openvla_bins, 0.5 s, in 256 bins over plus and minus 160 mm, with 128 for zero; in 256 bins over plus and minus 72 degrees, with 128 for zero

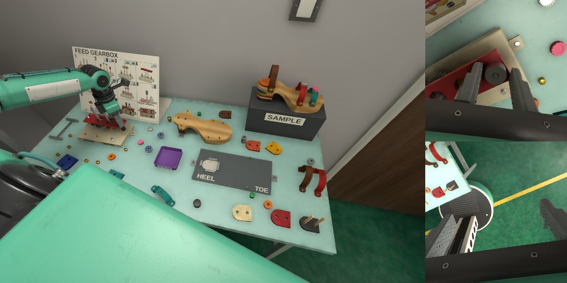R 569 -18 187, 0 62 79, 89 36 -28, 110. L -391 -85 808, 0 61 79, 62 62 -48, 36. Base. Head 27 52. Camera 659, 0 -61 -79

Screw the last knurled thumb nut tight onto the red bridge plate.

128 128 128 128 128 128 255 154 119 107 128 125 124 122 128 128 128 128 128
